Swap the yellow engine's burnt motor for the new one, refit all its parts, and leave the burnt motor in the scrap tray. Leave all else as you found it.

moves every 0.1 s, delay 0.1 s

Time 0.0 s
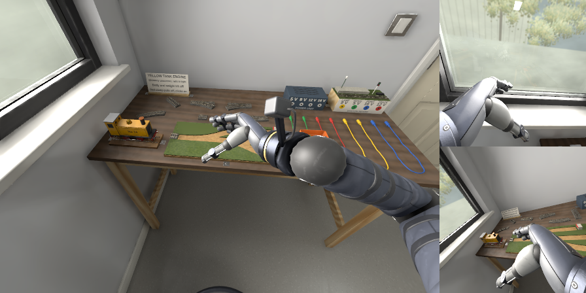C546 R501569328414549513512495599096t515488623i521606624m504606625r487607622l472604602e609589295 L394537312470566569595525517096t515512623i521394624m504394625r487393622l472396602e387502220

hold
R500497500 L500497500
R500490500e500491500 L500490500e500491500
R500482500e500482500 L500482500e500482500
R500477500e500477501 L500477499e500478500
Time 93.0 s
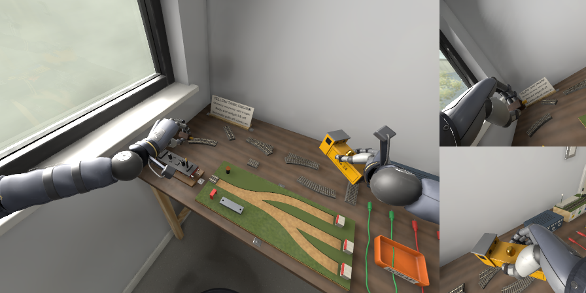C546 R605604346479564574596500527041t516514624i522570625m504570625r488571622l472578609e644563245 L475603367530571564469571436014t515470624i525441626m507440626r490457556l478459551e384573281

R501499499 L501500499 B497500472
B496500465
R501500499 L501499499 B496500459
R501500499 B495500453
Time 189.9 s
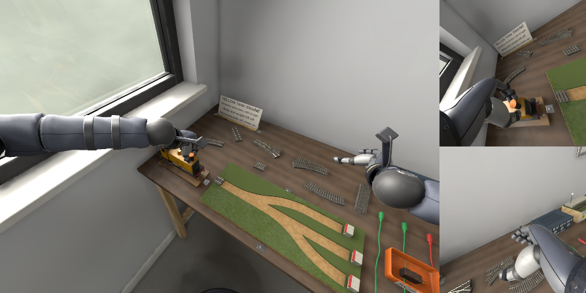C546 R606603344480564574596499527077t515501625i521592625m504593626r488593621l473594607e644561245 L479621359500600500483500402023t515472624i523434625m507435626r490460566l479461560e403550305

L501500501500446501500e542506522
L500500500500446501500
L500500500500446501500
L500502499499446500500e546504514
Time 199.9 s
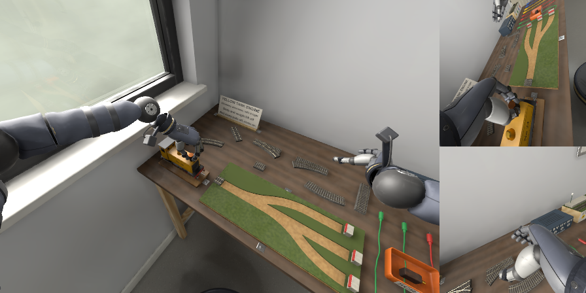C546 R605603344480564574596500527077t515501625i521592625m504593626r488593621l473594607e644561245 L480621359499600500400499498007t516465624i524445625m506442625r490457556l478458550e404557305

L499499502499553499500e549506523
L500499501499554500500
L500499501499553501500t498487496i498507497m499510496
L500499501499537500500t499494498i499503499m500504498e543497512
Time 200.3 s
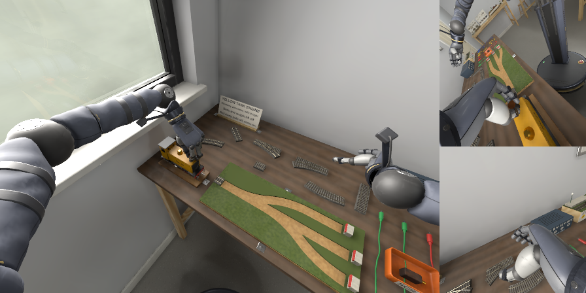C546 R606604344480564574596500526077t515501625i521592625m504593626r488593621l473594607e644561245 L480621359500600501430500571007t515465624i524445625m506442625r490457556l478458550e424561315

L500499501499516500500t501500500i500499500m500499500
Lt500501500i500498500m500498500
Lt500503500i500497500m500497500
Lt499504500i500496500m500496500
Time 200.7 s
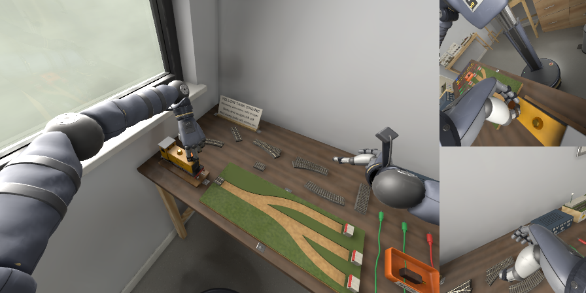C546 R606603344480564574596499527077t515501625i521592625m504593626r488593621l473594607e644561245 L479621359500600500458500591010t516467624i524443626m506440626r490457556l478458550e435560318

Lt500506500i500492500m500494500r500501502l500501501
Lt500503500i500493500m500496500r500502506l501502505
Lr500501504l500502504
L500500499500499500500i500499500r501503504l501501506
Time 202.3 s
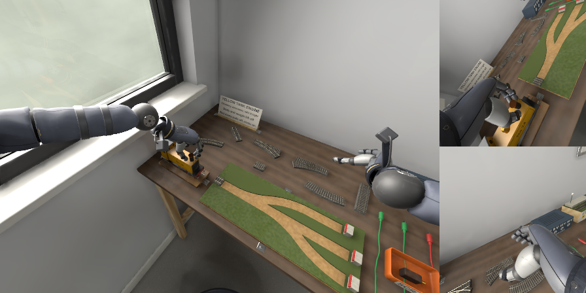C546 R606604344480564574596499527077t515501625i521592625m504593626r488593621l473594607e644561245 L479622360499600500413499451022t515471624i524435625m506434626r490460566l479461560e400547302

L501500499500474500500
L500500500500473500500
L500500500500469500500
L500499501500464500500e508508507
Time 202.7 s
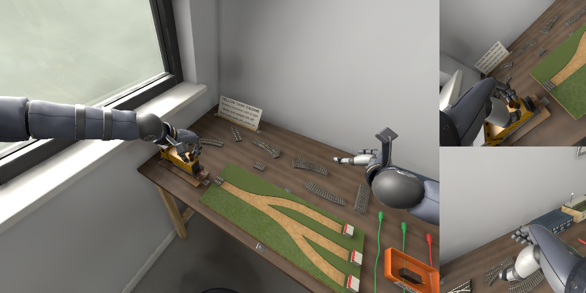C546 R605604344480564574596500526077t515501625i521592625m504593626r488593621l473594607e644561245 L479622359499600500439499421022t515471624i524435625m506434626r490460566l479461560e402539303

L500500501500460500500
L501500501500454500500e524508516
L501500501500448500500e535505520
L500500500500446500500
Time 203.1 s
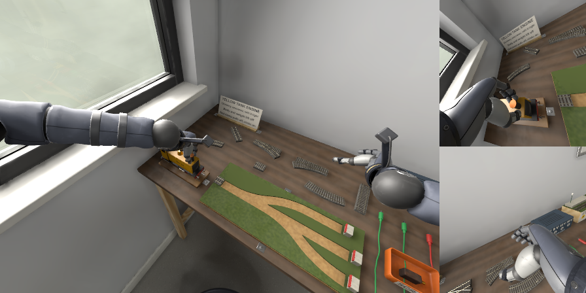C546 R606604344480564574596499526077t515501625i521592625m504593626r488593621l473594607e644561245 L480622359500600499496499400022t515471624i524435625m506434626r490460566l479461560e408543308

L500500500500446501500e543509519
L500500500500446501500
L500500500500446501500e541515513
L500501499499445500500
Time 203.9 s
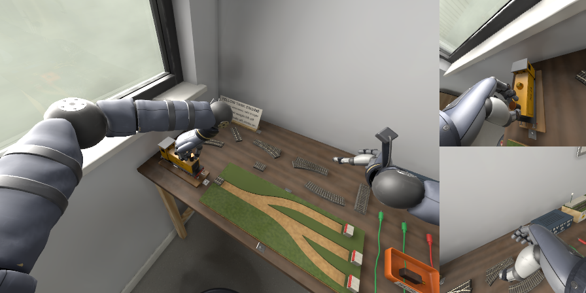C546 R606604344480564574596499526077t515501625i521592625m504593626r488593621l473594607e644561245 L480622359500600500600500505016t515469625i524438626m506438626r490460566l479461560e441553319

Lt500501500i500506500m500506500
Li500506500m500506500
L500500500500507500500t500498500i500502500m500502499
L501500500500528500500t501490497i499504498m500504497r500500499l500500499
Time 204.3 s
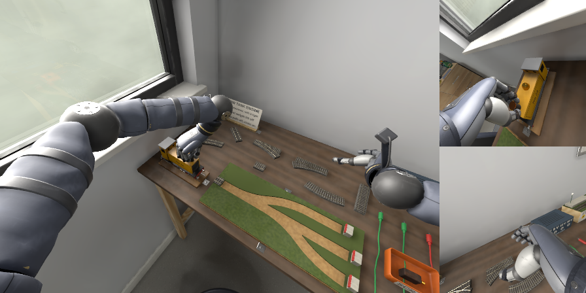C546 R606604344480564574596499527077t515501625i521592625m504593626r488593621l473594607e644561245 L480622359500600500596500528011t515470625i524444626m506444626r490460566l479461560e445555319

L501500500500547500500t501483495i498506497m500507496r500500497l501500497
L500500500500553500500t502478492i497510495m499510494e472482496
L499499500500553500500m499511495r500500497
L499499500500553500500i498510496r500500497l501500497e464484491
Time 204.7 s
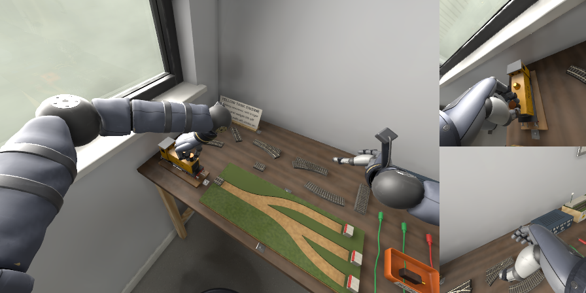C546 R606604344480564574596500527077t515501625i521592625m504593626r488593621l473594607e644561245 L480622359500600500595500469007t516467624i524445625m506444625r491460563l479461557e436549318

L499499500500553500500t501480493
L499499500500554499500r500500497e457487484
L499499500500554499500r499500497l500500498
L499499500500553500500e461491480
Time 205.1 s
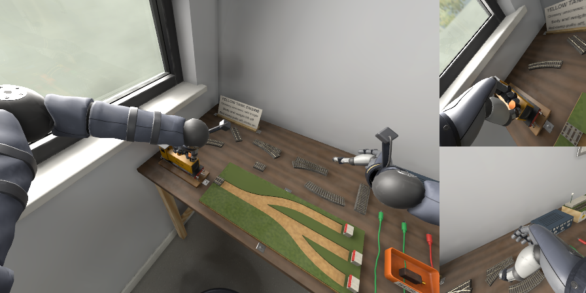C546 R606604344480564574596500527077t515501625i521592625m504593626r488593621l473594607e644561245 L480622359499600500541500409007t516466624i524445625m505445625r491460560l480461555e419543313

L499499500500551500500
L499499500500546499500t499481493r500499498l500499498
L499500500499541499500e486489489
L499500500499535499500
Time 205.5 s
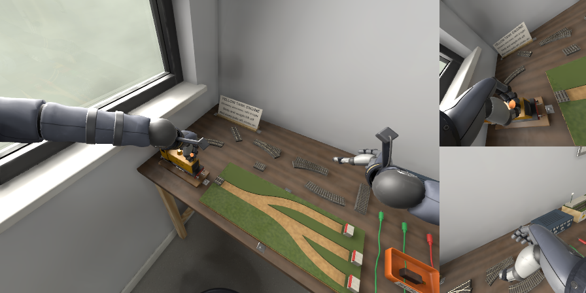C546 R606604344480564574596500527077t515501625i521592625m504593626r488593621l473594607e644561245 L480621359499600500466500406006t517466624i524444625m505445626r490460558l479460553e405540305

L499499500500529499500
L499499500500524500500t498482493i497511495r500498499l500499499
L499499501500522500500e493513498
L499499501499523500500e489531498
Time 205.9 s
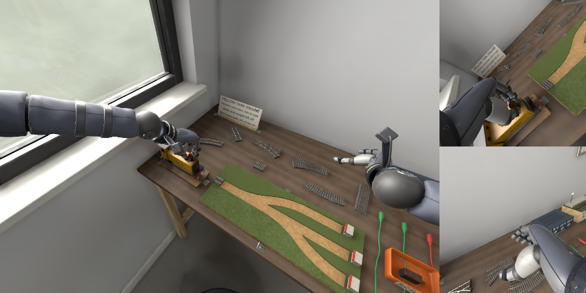C546 R606604344480564574596500527077t515501625i521592625m504593626r488593621l473594607e644561244 L480622359499600500427499432006t517465624i524444625m505445626r490459557l479460551e404536303

L499499500499527500500e491541499
Re500500500 L499499500500531499500e495545499
L499499500500533499500e503543502
L499499500500539500500t495482493i497513495m501508495l500499500
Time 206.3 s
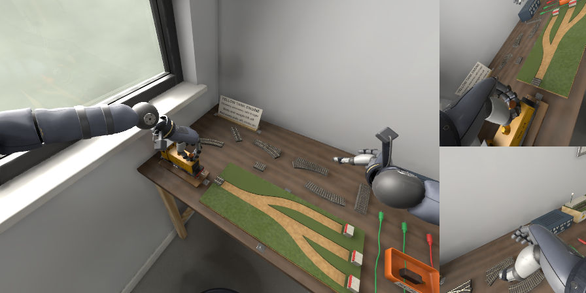C546 R606604344480564574596500527077t515501625i521592625m504593626r488593621l473594607e644561244 L480622359499600500406499467006t519465624i524443625m505446625r490458556l478459551e400552302

L499499499500547500500
L499499499500551500500t492483494
L499499498500553500500
L499499497500555501500t491484493i496516494m500506497e554498522
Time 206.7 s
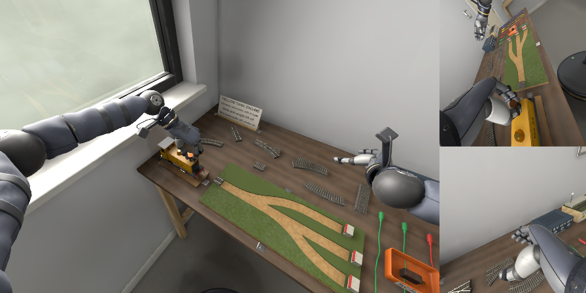C546 R605604344480564574596500526077t515501625i521592625m504593626r488593621l473594607e644561244 L480622359500600500405500532005t520464624i525442626m506447625r490457556l478458551e411563308

L498499497500555502500t493483493m500504498e559491521
L497498497500542502500t499482493i496518493
L496498498500520501500t505485495i497518493m500500501
R497498499500500500500 L494499500501506501500t508487496i498516494m499504498
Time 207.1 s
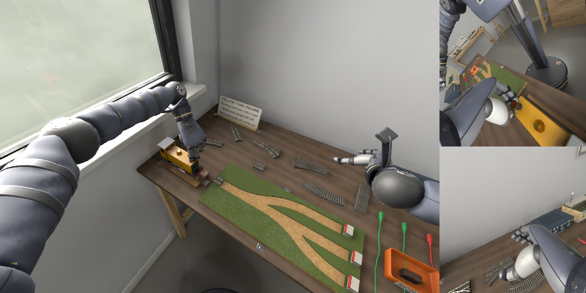C546 R605604344480564574596500526077t515501625i521592625m504593626r488593621l473594607e643561244 L480622359501600499453501588000t507461622i523443626m506451622r490457556l478458551e432562317

R497498499 L494499501501501502500
L494499501t509485496i496515494m499506497
hold
L499500500500500500500t511484495i495515494
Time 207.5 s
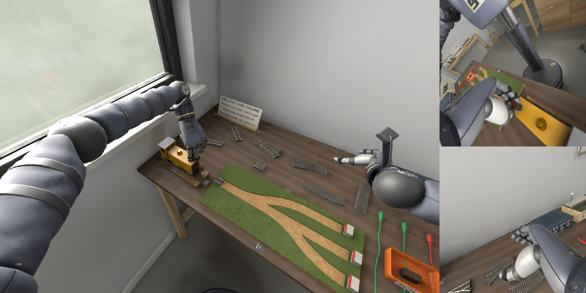C546 R606604344480564574596500526077t515501625i521592625m504593626r488593621l473594607e644561244 L481622359501600499458502591000t507462622i525445626m506451623r490457556l478458551e435562317

hold
Lt511482494i496516493m500506497
hold
L500500499500500500500t512482494i497517493
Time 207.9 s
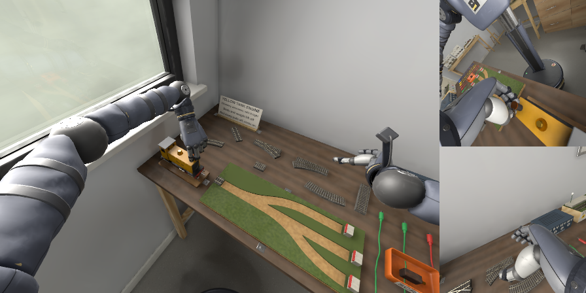C546 R606604344480564574596500526077t515501625i521592625m504593626r488593621l473594607e644561244 L481621359503600498458503591000t507462623i523445626m505451623r490457556l478458551e436562317

hold
L499500500t513481494
Lt512480493i492517493m499506497
Lt512479493i491517492
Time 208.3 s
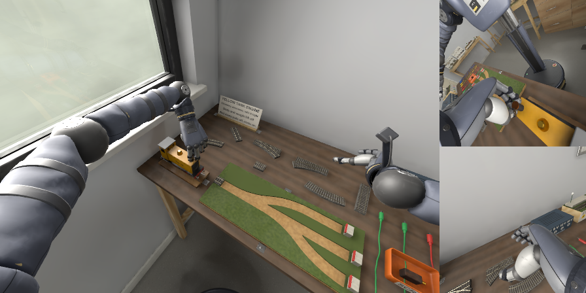C546 R606604344480564574596500526077t515501625i521592625m504593626r488593621l473594607e644561244 L482621359504600497459504591000t510463623i528448625m506452623r490457556l478458551e436563317

Li490518492
L496500500t508487496i493511495m500503498
L494500501503500503500t502497500i501503499m501500500
L492500502503499505500t501501500i503500499m500498500
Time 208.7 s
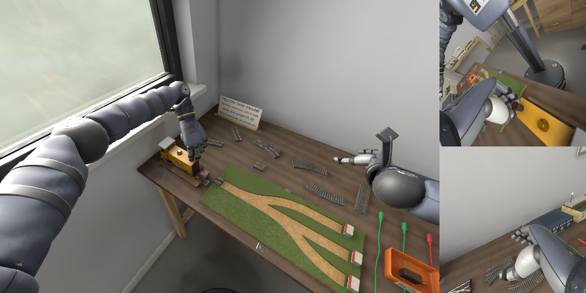C546 R606604344480564574596500526077t515501625i521592625m504593626r488593621l473594607e644561244 L482621359504600497459504591000t509464624i525447626m505453623r490457556l478458551e436563317

Lt502503500i503499499m500497500
Lt503503500i502497499m500496500
L496501501t504505500i502492500m500491501r500501502l500501501
L497496501501497501500t505515500i499484500m501479501r500503503
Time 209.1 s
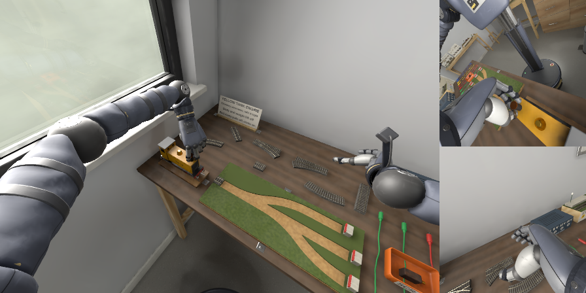C546 R606604344480564574596500526077t515501625i521592625m504593626r488593621l473594607e644561244 L480621359501600499458501591005t509467624i529446625m505449623r490457556l478458551e435562317

L497485500501490501500t504522500i498479500m501471500r500502506l501502505
L500476500501484501500t503515500i496482500m501474500r500501504l501501503
L502475498501481500500t502506500i497489500m501488500r500500503l501501506
L503479497500477499500i496496500m500499501r500500502l500501504e472490493
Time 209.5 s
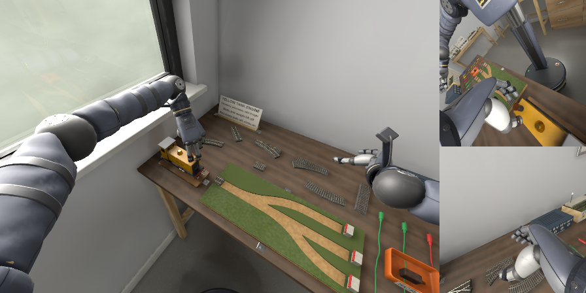C546 R606604344480564574596500526077t515501625i521592625m504593626r488593621l473594607e644561245 L480616359500600500446500584048t514486624i528425625m506421624r490460561l479460554e430560317

L504485497500473497500m500503501r500500502l500501504e467493489
L503490497501471496500r500500502l500500502
L502493497501470496500r500500502
L503494496500469496500r500500502
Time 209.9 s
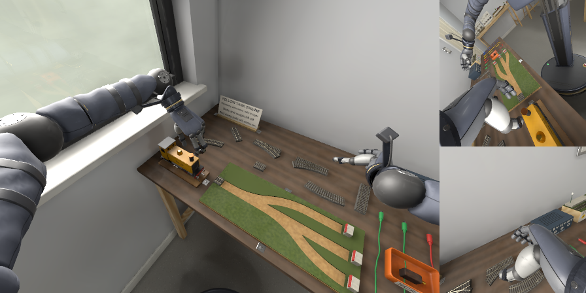C546 R606604344480564574596500526077t515501625i521592625m504593626r488593621l473594607e644561245 L482608358503600501418502557050t515486624i524421625m506420625r490460564l478461559e416557312

L504493496500469496500e468496481
L505493496500469496500e471491482
L505493495501469496500
L505493495501469496500
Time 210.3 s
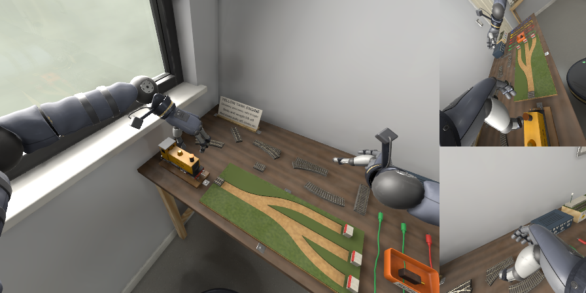C546 R606604344480564574596500526077t515501625i521592625m504593626r488593621l473594607e644561245 L484605357507600504401507513050t515486624i524421625m506421625r490460565l479461559e402555304

L505492496501469496500
L505495495500470496500
L505494495500472496500
L506494495500473496500
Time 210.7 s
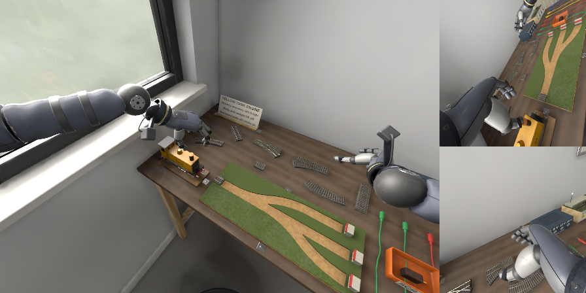C546 R606603344480564574596500526077t515501625i521592625m504593626r488593621l473594607e645560245 L486602355510599510407512467050t515486624i524421625m506421625r490460565l479461559e394548298

L506495495500473496500e496502497
L505495495500472496500e499520501
L505495496500470496500e504517505
L506494497502470496500
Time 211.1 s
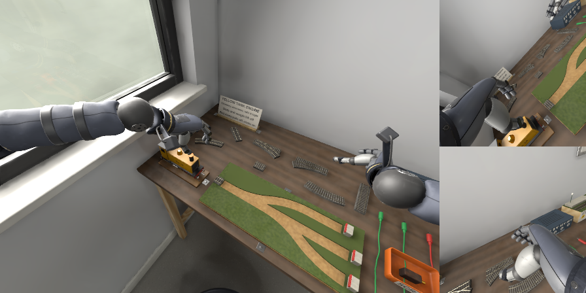C546 R606604344480564574596500526077t515501625i521592625m504593626r488593621l473594607e644561245 L488601352510598514429517432050t515486624i524421625m506421625r490460565l479461559e392549296

L508493494509478492500
L509492491519489488500
L508494488525495487500
L508494487527498486500
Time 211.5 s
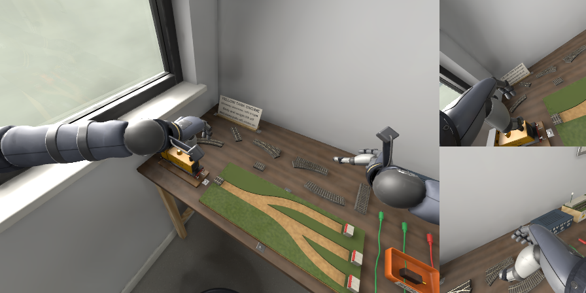C546 R605604344480564574596500526077t515501625i521592625m504593626r488593621l473594607e644560244 L492597350516593532457536417050t515486624i524421625m506421625r490460565l479461559e393556297

L508496489523499488500
L507498492517499491500e501526493
L506499496510500495500e502513497
Le501505499
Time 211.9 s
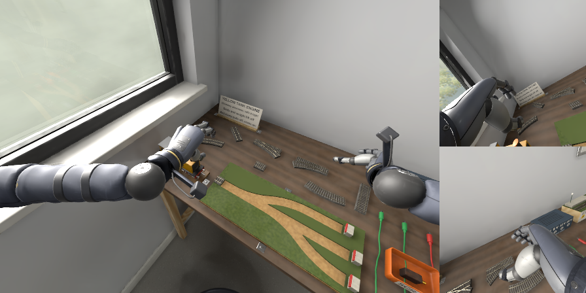C546 R606603344480564574596500526077t515501625i521592625m504593626r488593621l473594607e645560245 L496594346530573561468568434050t515486624i524421625m506421625r490460565l479461559e393572293

hold
hold
hold
hold
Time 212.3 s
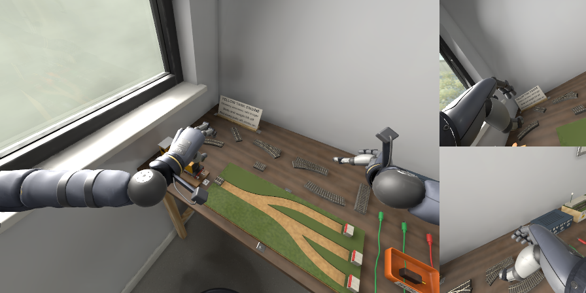C546 R606604344480564574596500526077t515501625i521592625m504593626r488593621l473594607e644561245 L497594346531571563469571436050t515486624i524421625m506421625r490460565l479461559e393573293

R500500500
hold
hold
hold
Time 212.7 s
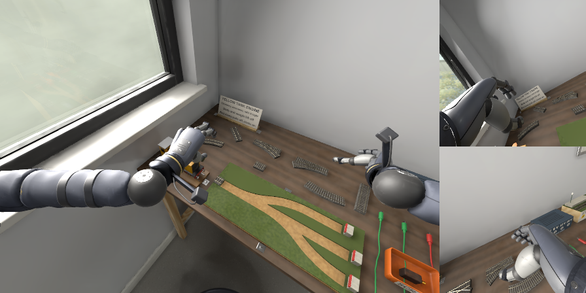C546 R606604344480564574596500526077t515501625i521592625m504593626r488593621l473594607e644561245 L496594346531571563469570436050t515486624i524421625m506421625r490460565l479461559e393573293

hold
hold
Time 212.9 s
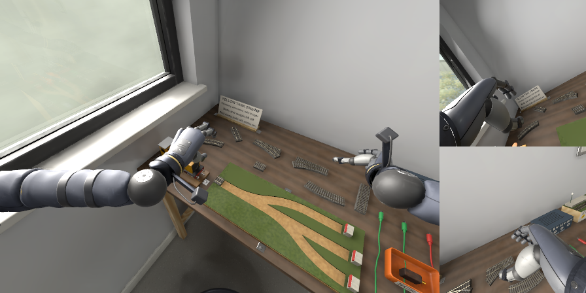C546 R606604344480564574596500526077t515501625i521592625m504593626r488593621l473594607e644561245 L497594346531571563469570436050t515486624i524421625m506421625r490460565l479461559e393573293

hold
hold
hold
hold
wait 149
done
